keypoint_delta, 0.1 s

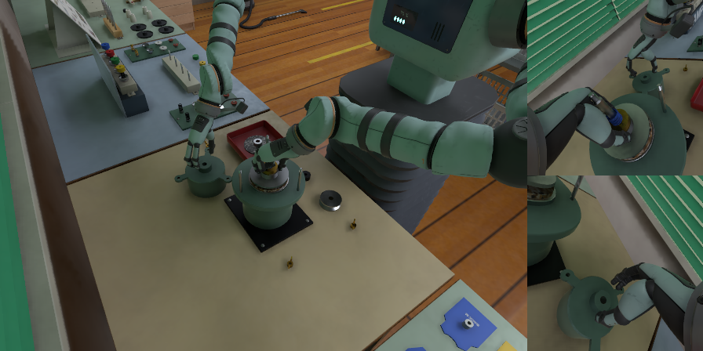R -149 584 616, 0 100 1, -53 1 -85, 52, tips 13 7 104, 20 72 106, 5 72 105. L 20 520 515, -4 97 26, 97 -2 22, 22, tips 11 -16 104, 12 -62 105, 6 -38 53. Base. Camera 686, 1 73 69, 100 -2 0

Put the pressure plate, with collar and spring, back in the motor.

R500500500502500504498500496t500500500i500500500m500500500 L500503500485501497514500503t503471491i504529490 B500500500
